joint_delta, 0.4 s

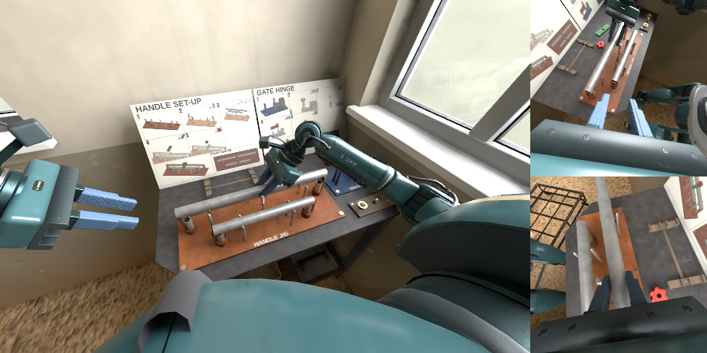R joints 38 44 -37 105 -96 82 -49, 449 -145 116, 4 60 -80, 100 -1 5, 27. L joints 53 59 -35 132 -79 79 -15, 353 127 265, 11 -63 -76, -99 -17 -1, 33. Torso joints 447. Base. Head -20 45. Camera 106 -29 528, 67 -25 -70, -35 -94 0

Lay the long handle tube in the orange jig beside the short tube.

R482499498481497479476473 L499501500501500500500500 B500500500 E500500
